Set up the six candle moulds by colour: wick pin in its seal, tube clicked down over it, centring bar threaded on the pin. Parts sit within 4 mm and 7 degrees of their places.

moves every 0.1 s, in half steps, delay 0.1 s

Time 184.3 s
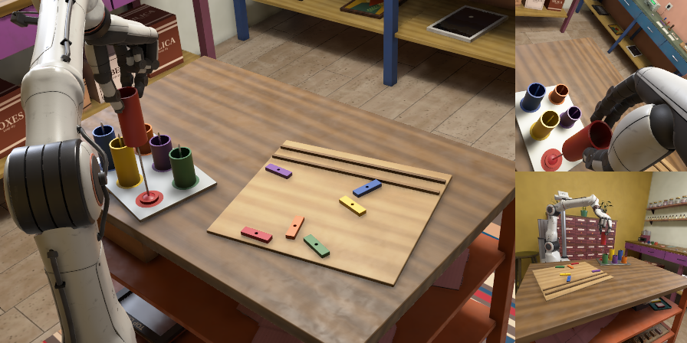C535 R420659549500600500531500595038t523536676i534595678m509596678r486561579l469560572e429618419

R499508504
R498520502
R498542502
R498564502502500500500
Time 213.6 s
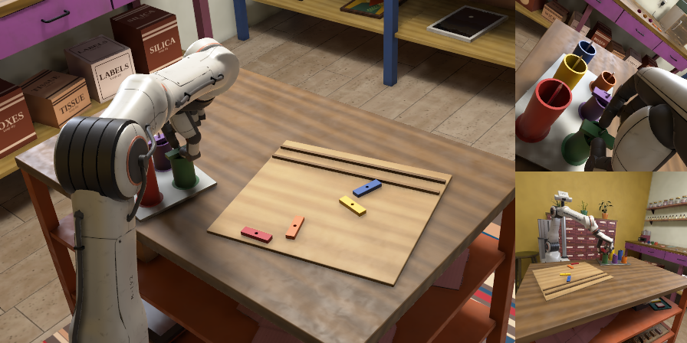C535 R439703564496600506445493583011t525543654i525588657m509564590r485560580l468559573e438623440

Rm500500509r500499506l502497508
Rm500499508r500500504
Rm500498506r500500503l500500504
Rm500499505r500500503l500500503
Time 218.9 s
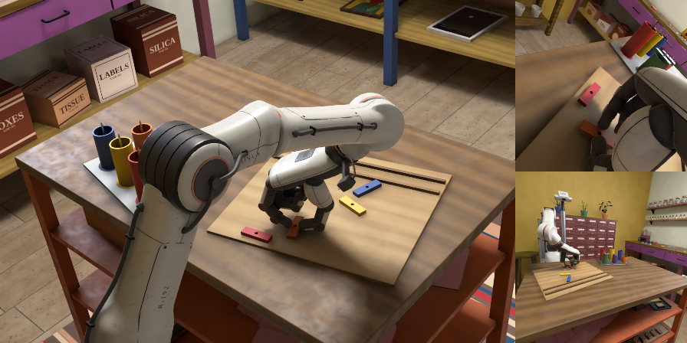C535 R497722518493600502407493536002t525548654i526582657m509562599r486558588l470556580e463630443

R499492504
R497474507
R490448512t501505498i501495498m500500499r500500499
R481428520500502500500t501506498m500500498r500501498l500500498
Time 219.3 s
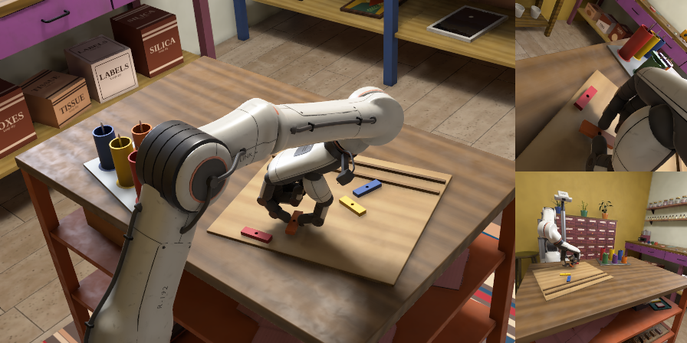C535 R496716519493600503407493536003t524548654i526582657m509563598r486558587l470557579e462629442

R468422535500508500500
R453424552500510500500t501507497i501494497m500500497r500501497l500501498
R438440562498512500500
R432454570500514500500t501508497i501492497m500500497r499501497l501501498
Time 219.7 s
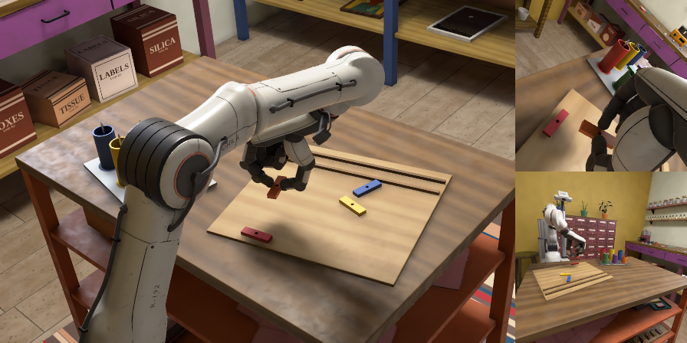C535 R486699529494600502410493543003t524548655i526582657m509563595r486559584l469558577e456627441

R428468573502514500500
R425476575502514500500t501510496i501491496m500501497r500501497l500501497
R423486578502516502500
R421492580502516502500t502511496i502490495m500501497r500501497l500501498
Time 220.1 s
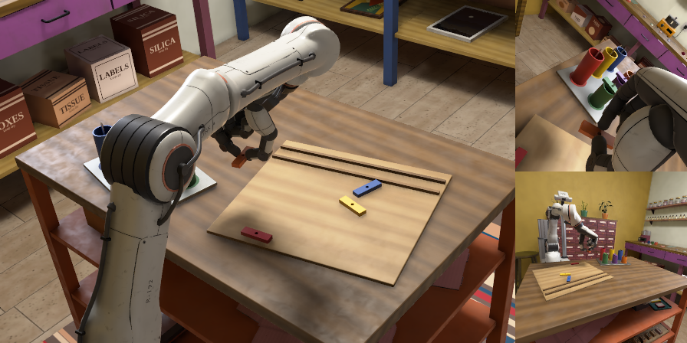C535 R469693544494600502415494553003t524548655i526581657m509563591r486560581l469559574e451627444

R423498580502516500500
R421502580504516499500
R421506580504516501500
R421506580504516501500
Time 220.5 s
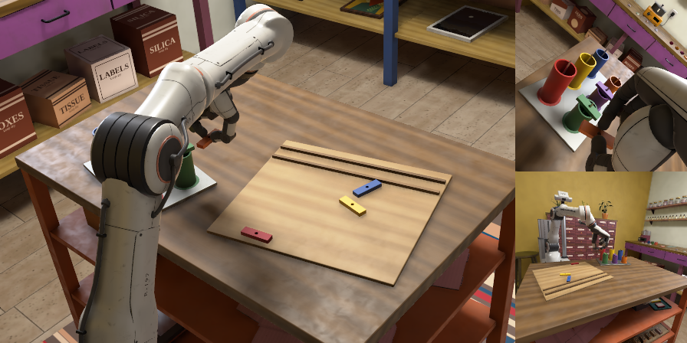C535 R454692559495600502421494561003t525548655i526581657m509564590r486561580l469559573e447628448

R423508580504516499500
R423508580504516499500
R422508582504516501500
R422508582504516501500
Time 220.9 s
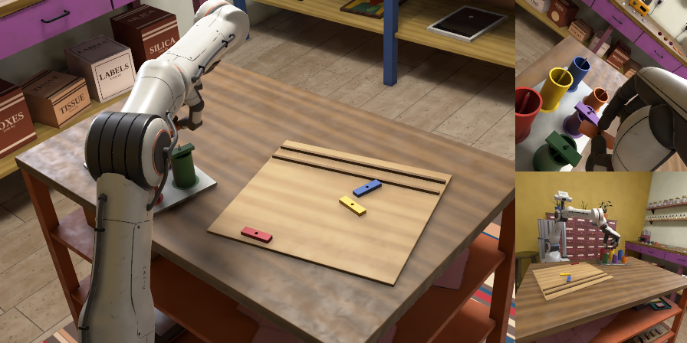C535 R437692576495600503429494570003t525548656i526581657m509564590r486561580l469559573e443631456

R422510582504516499500
R421512580504516499500
R430512572504514499500
R442512562504512501500
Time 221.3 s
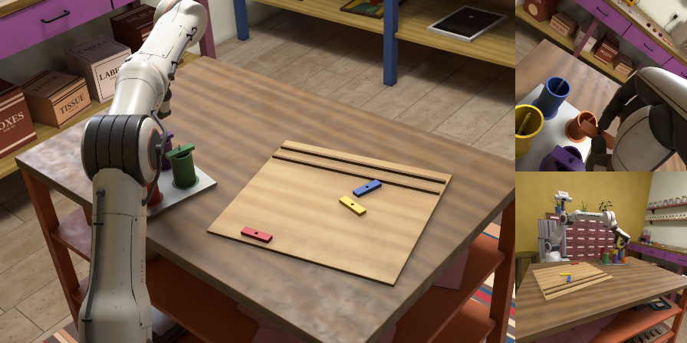C535 R420694592496600504437494578003t525548656i526581657m509564589r486561580l469559573e437637466

R461514544504508501500
R479514528
R493510516502502500500
hold
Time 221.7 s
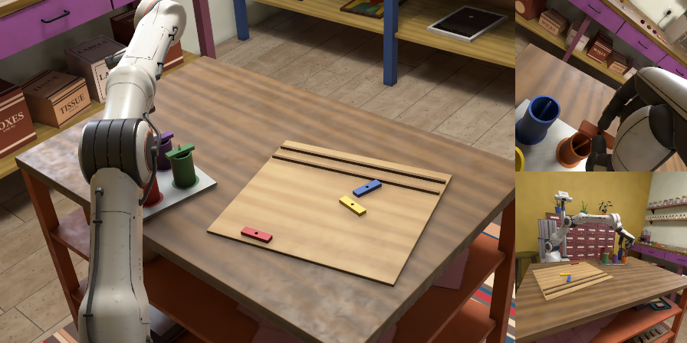C535 R412695600496600505441494581003t525548656i526581657m509564589r486561580l469559573e433643472

hold
hold
hold
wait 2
R501504506
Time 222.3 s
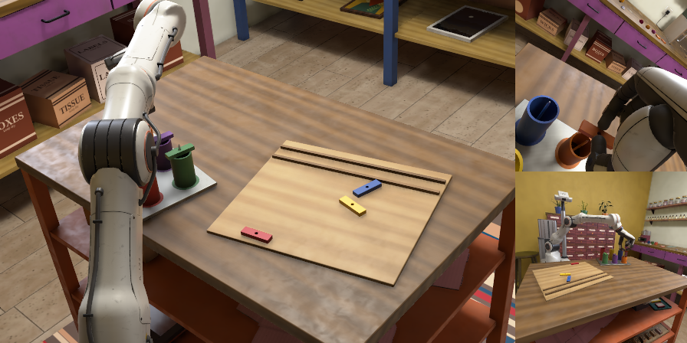C535 R413696600496600505441493581003t525548656i526581657m509564589r486561580l469559573e433643472

hold
hold
hold
R499516504500502500500
R496528503500504500500
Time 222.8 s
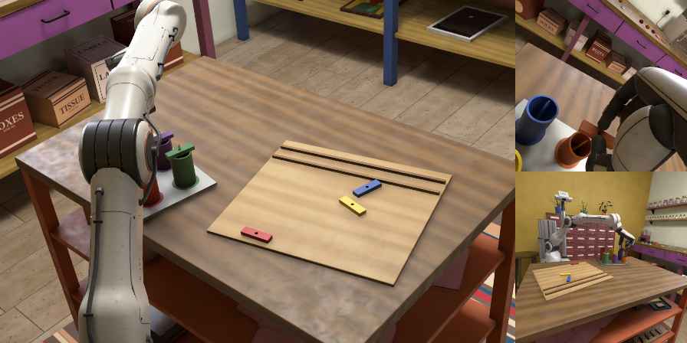C535 R413696600496600506442493581003t525548656i526581657m509564589r486561580l469559573e433643472

R496530503
R499524504500502500500
R501524504
R498524502
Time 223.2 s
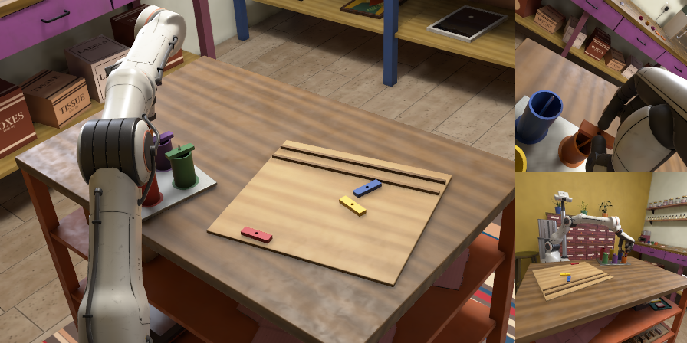C535 R413701600496600506443493582003t525548656i526581657m509564589r486561580l469559573e433642471

R498526502
R498526502
R500524502
R500518502
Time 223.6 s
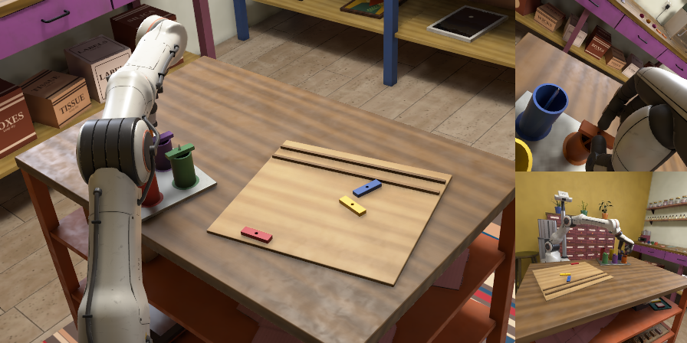C535 R412706600496600506443493582003t525548656i526581657m509564589r486561580l469559573e433642471

hold
R499506504
hold
hold
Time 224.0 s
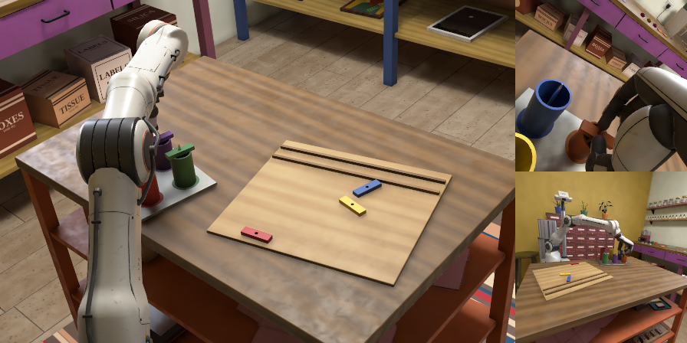C535 R412707600496600506443493582003t525548655i526581657m509564589r486561580l469559573e433642471

Rt501508496i501493496
Rt500503499i500497499
Rt500499500i500501500
Rt500498500
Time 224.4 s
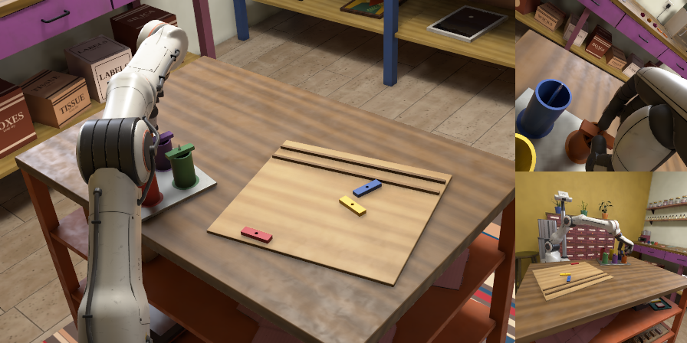C535 R412707600496600506443493582004t525548655i526582657m509564589r486561580l469559573e433642471

Rt500497500i500502500
Rt500497500i500503500
Rt500495500i499508500m500499502r500499502l500499502
Rm500499508r500498506l500500504
Rt500498499m500499508r500498505l501497507
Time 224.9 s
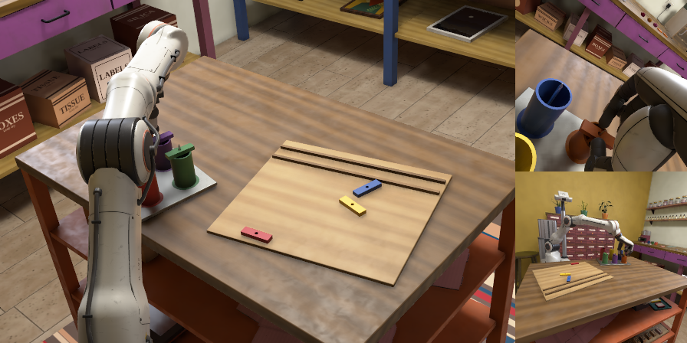C535 R412708600496600506443493582011t525543655i525588657m509563591r486560581l468559574e433642471

Ri500501499m499500509r500498509l501499504
Rm499499508l502497505
Rt500501500m500499507r500499506l501498504
Rm500500503l501498504
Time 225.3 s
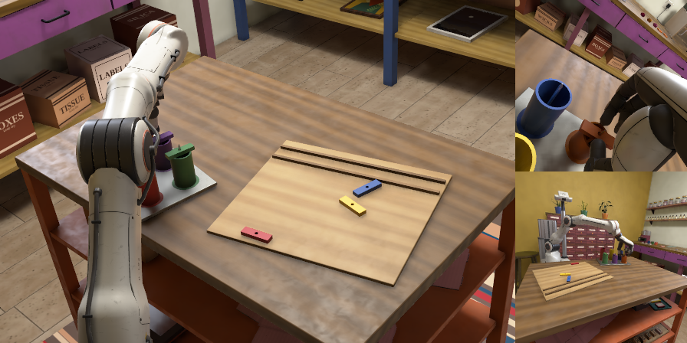C535 R412708600496600506443493582012t524542654i525590656m509561603r486557591l470555581e433642471

Rm500500502r500500502
Rl500501502
R501502504m500500501r500500501
R501492504
R501480504
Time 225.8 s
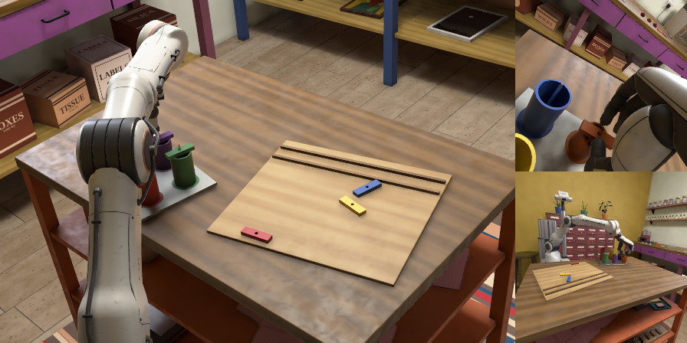C535 R413707600496600506443493582012t525543654i525590656m509561605r486557594l469556584e433642471

R500470502
R508466499
R527474491
R550488483
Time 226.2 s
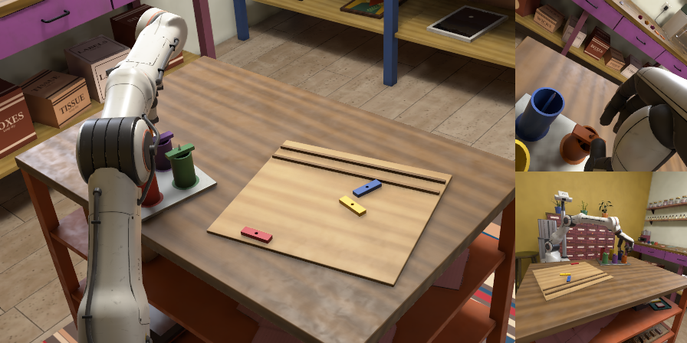C535 R415700599496600506443493582012t525543654i525590656m509561605r486557594l469556585e434640470

R574498472
R587504465
R595506462498502500500
R594510460
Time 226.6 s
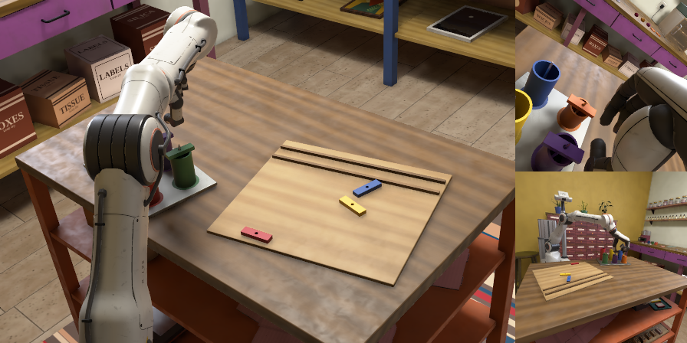C535 R431699592496600506444492582012t525543654i525590656m509561605r486557594l469556585e438637465

R594514460
R597516462
R597516462
R597516462498502498500
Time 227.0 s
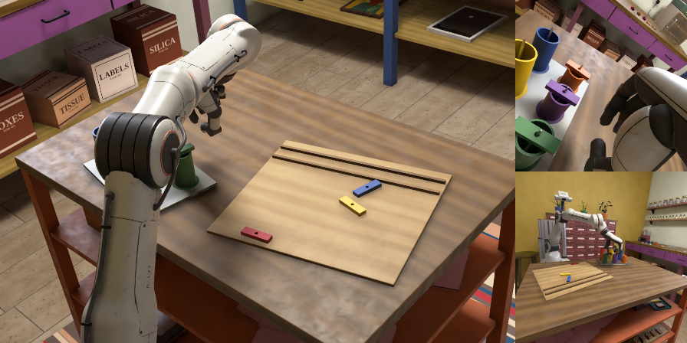C535 R452701582495600506444492583012t525543654i525590656m509561605r486557594l469556585e445633459

R594516460
R595518462
R597518462
R597520462
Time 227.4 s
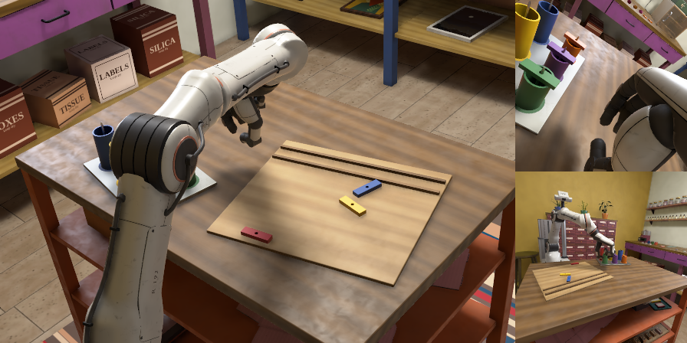C535 R476704572496600507445492583012t525543654i525590656m509561605r486557594l469556585e453633454

R594520460498502500500
R594520460
R595518462
R595518462
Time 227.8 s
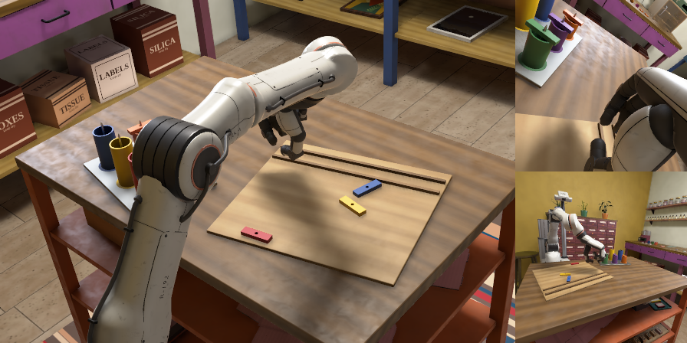C535 R497708562495600507446492583012t525543654i525590656m509561605r486557594l469556585e461635453

R595520462
R595520462498502498500
R597520462
R593520462
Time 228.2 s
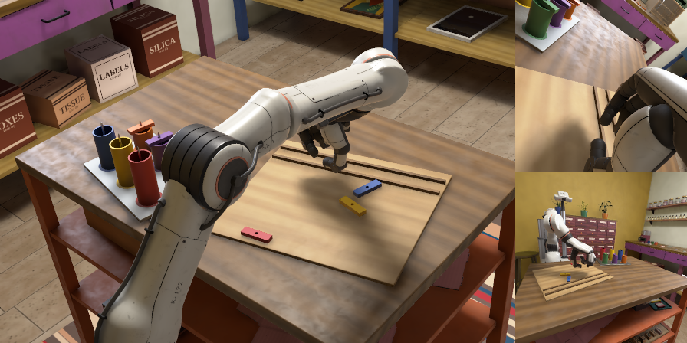C535 R515711554496600506446492584012t525543654i525590656m509561605r486557594l469556585e468638452

R583520466
R572520470
R549518481
R529514491
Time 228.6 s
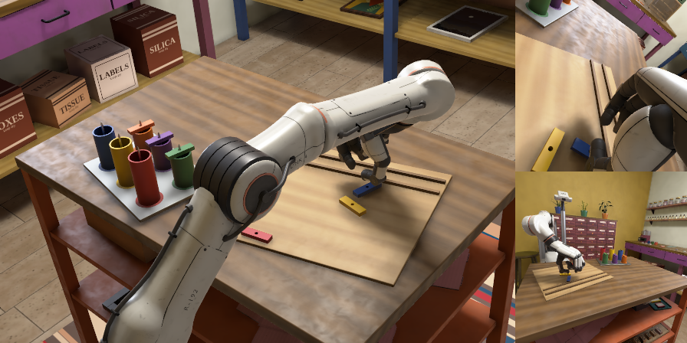C535 R534715545496600506446492584012t525543654i525590656m509561605r486557594l469556585e480646452

R512508500
hold
R500502502
R498502502500502500500
